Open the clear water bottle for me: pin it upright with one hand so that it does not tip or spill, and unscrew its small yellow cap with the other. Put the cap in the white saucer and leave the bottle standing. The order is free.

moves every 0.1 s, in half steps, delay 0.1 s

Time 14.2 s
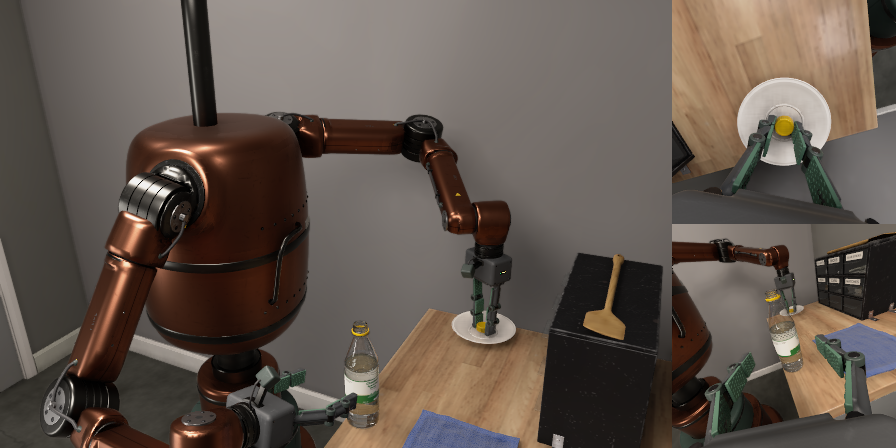C521 R493659458561526575578500437104e386665459 L586687551500600500452500588030e558594632

hold
L498504501
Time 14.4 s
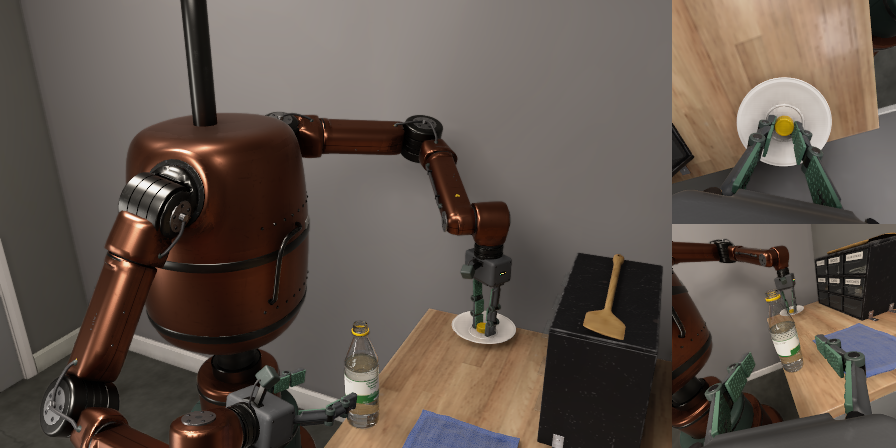C521 R493659458561526575578500437104e386665459 L586687551500600500452500588030e558594632

hold
hold
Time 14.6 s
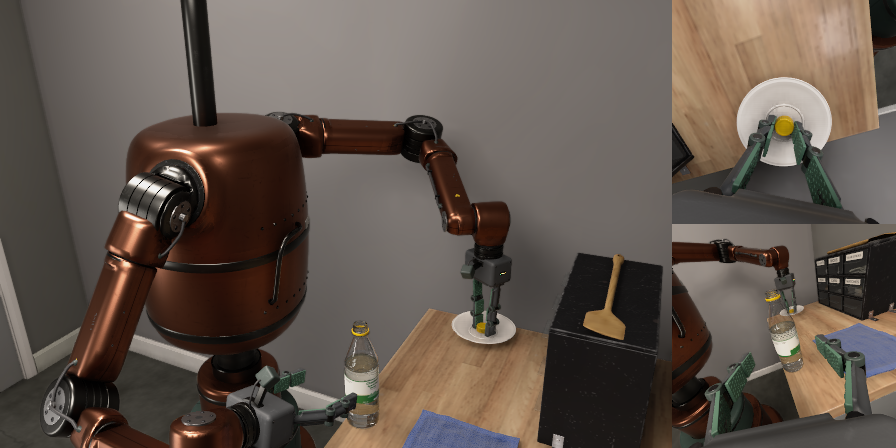C521 R493659458561526575578500437104e386665459 L586687551500600500452500588030e558594632

L498506501500500500514
hold
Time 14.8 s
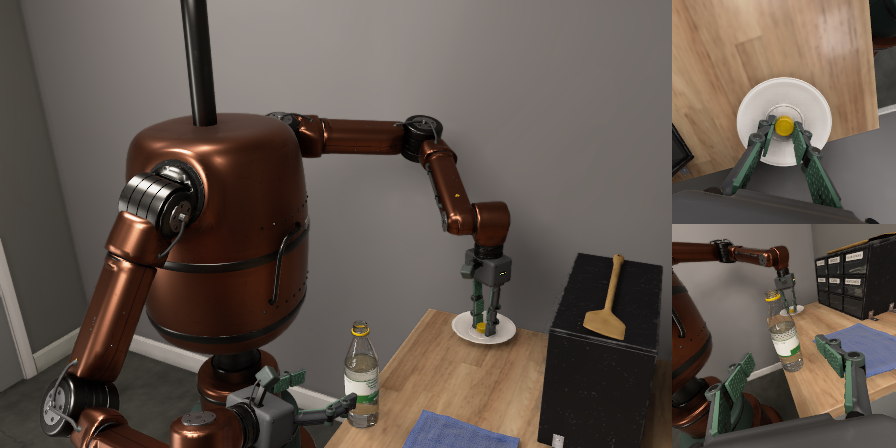C521 R493659458561526575578500437104e386665459 L586687551500600500452500588030e558594632

hold
hold
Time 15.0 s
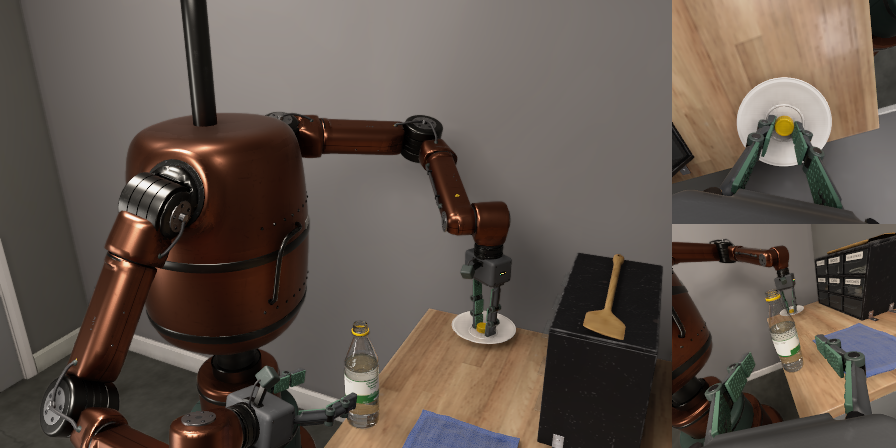C521 R493659458561526575578500437104e386665459 L586687551500600500452500588039e558594632

hold
hold
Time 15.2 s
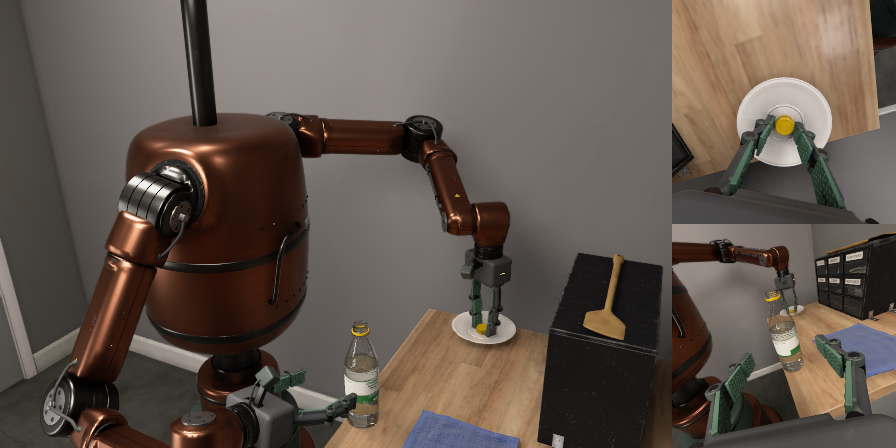C521 R493659458561526575578500437104e386665459 L586687551500600500452500588042e558594632

L498494501
L498476501
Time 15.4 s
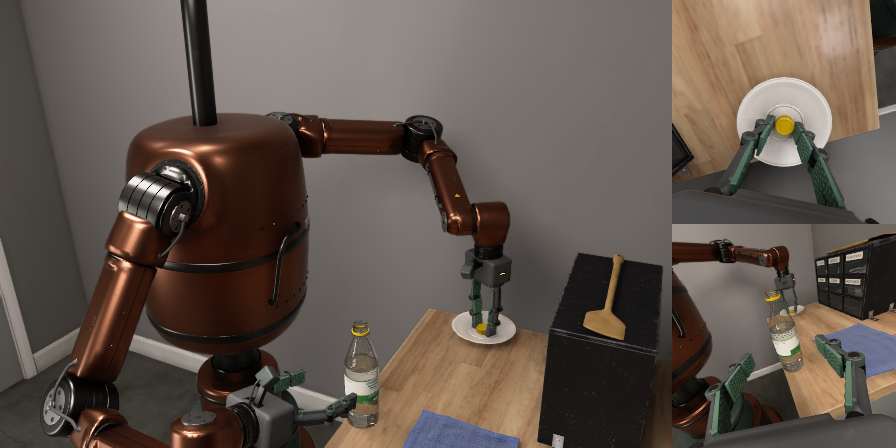C521 R493659458561526575578500437104e386665459 L586687551500600500452500588042e558594632

L500442500
L502402499
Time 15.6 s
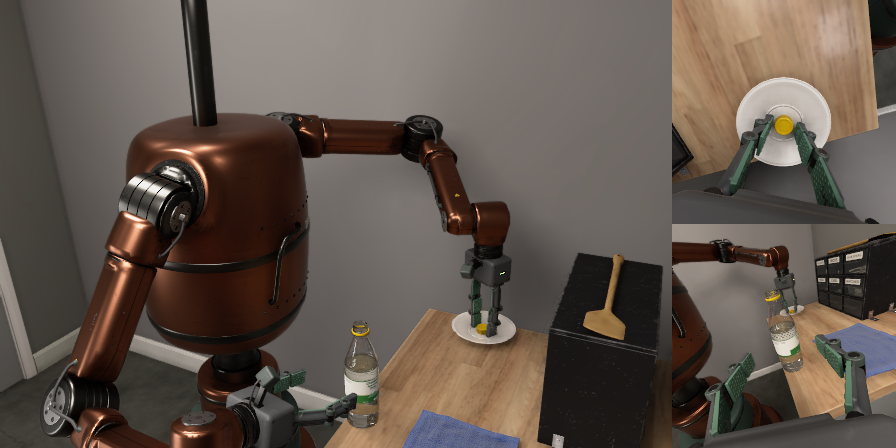C521 R493659458561526575578500437104e386665459 L586685551500600500452500588044e559592633

L500382500e500432512
L498384501
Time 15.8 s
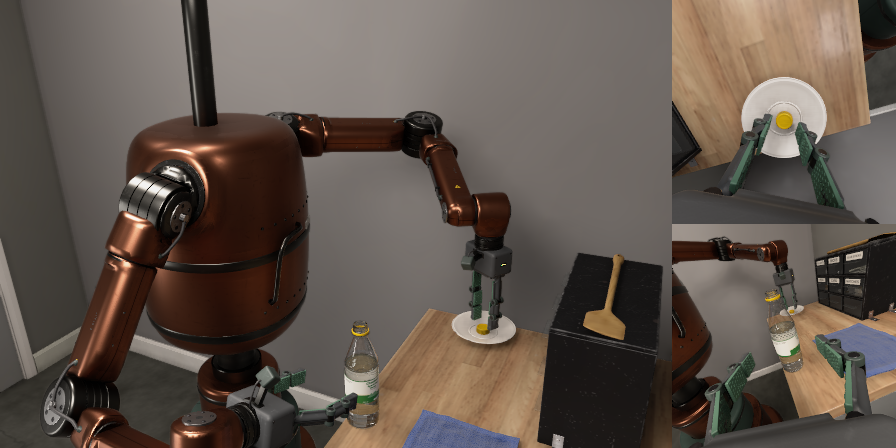C521 R493659458561526575578500437104e386665459 L586677551500600500452500588044e559587634

L500404500
L498430501
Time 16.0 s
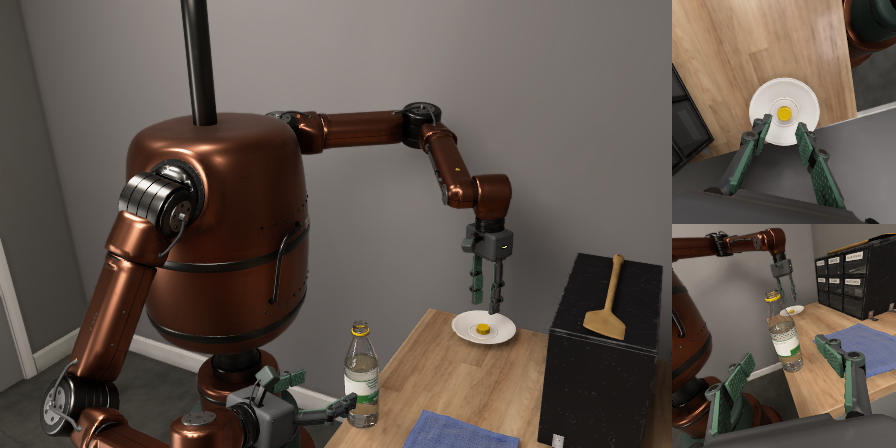C521 R493659458561526575578500437104e386665459 L586666551501600500452501588044e558581635

L500454500
hold
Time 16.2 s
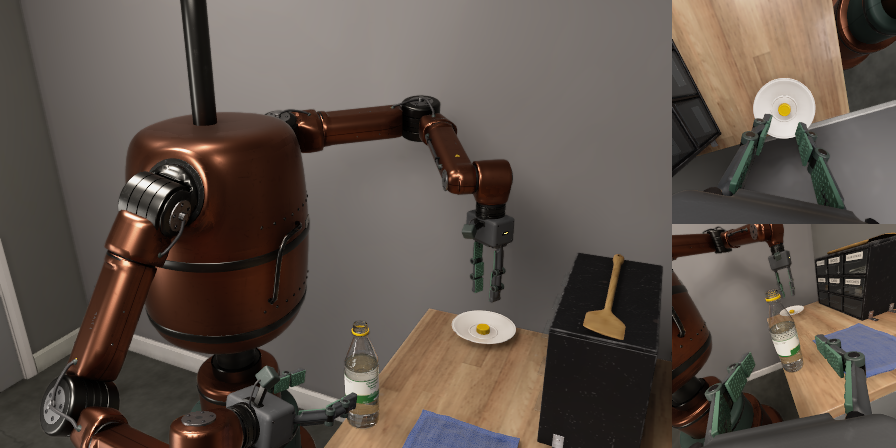C521 R493659458561526575578500437104e386665459 L586661551500600500452500588044e558579635

hold
hold
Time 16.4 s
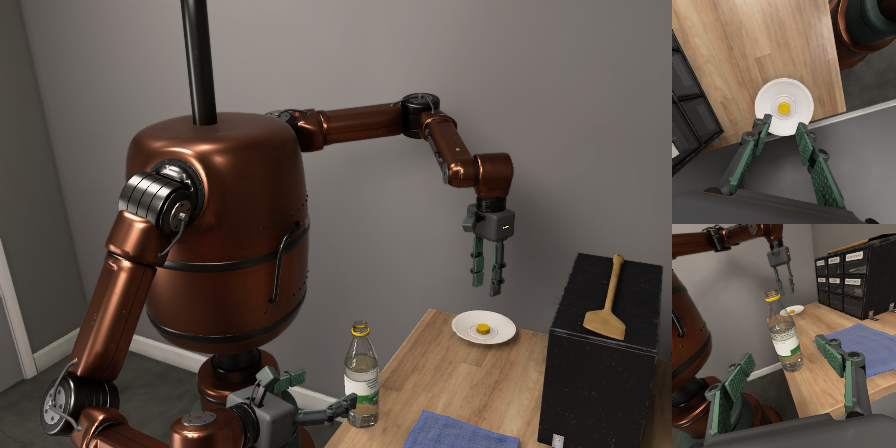C521 R493659458561526575578500437104e386665459 L586659551500600500452500588044e558579635

hold
hold
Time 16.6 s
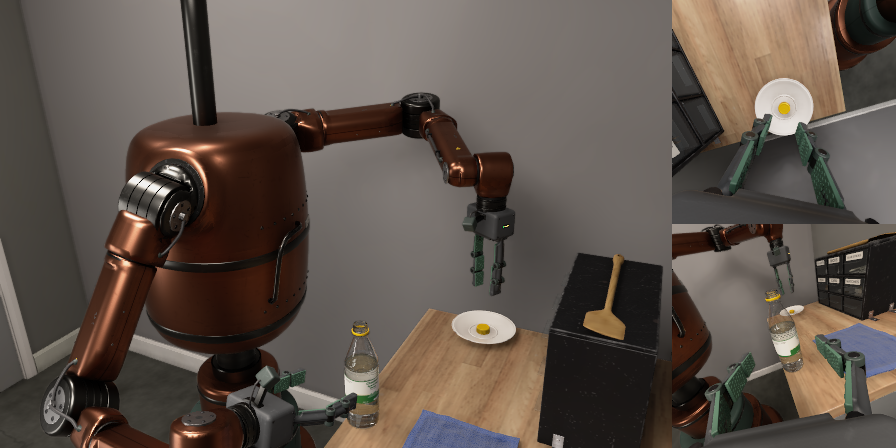C521 R493659458561526575578500437104e386665459 L586659551500600500452500588044e558579635

hold
hold
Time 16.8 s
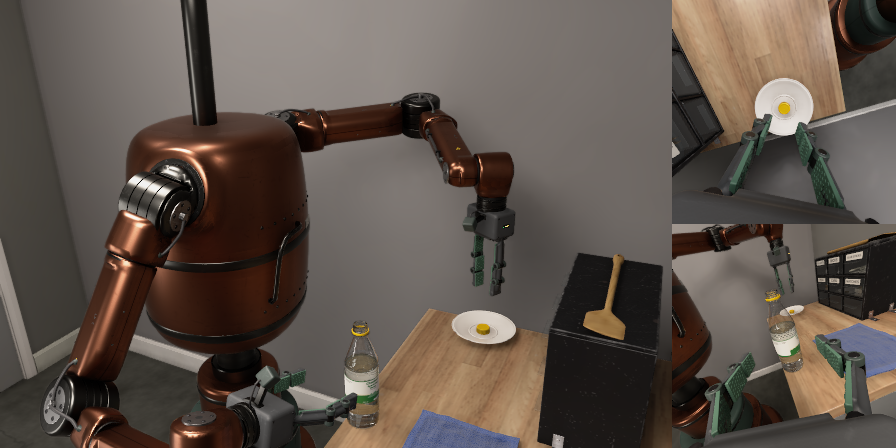C521 R493659458561526575578500437104e386665459 L586659551500600500452500588044e558579635

hold
hold
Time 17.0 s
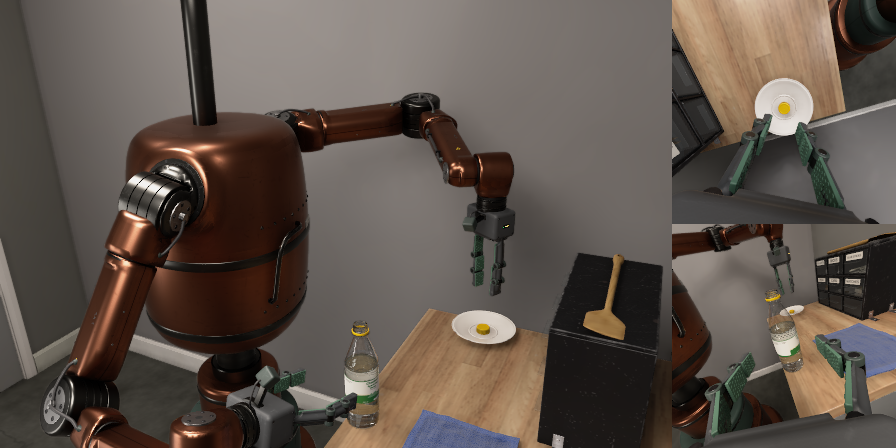C521 R493659458561526575578500437104e386665459 L586659551500600500452500588044e558579635

hold
hold
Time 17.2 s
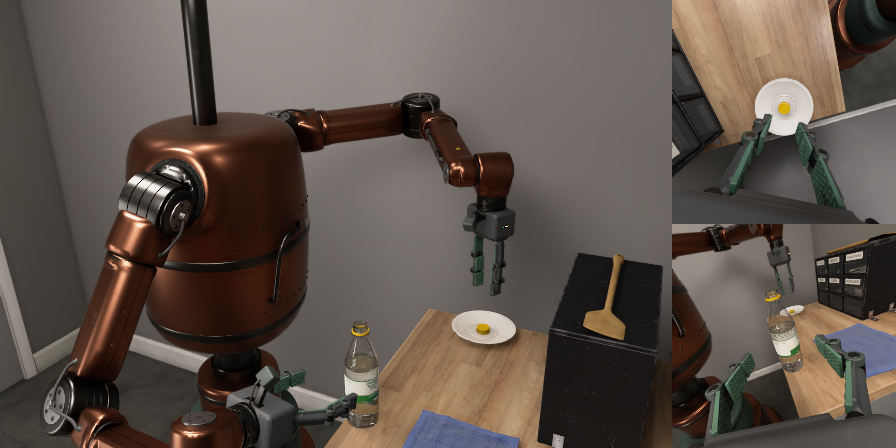C521 R493659458561526575578500437104e386665459 L586659551500600500452500588044e558579635

hold
hold
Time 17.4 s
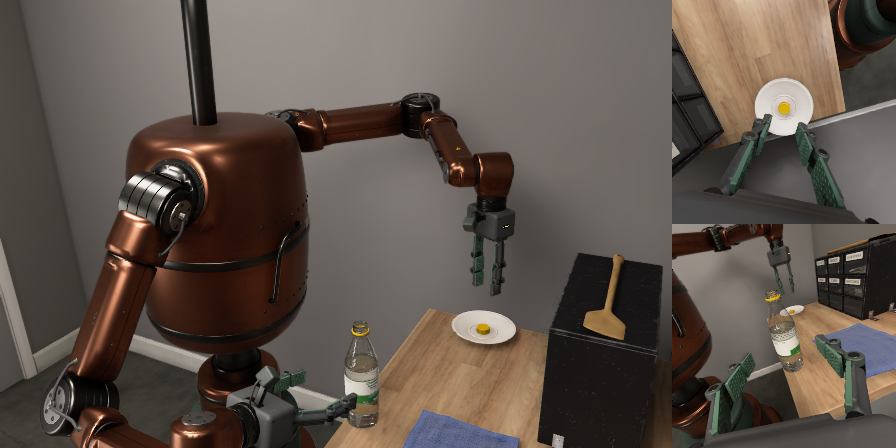C521 R493659458561526575578500437104e386665459 L586659551500600500452500588044e558579635

hold
hold
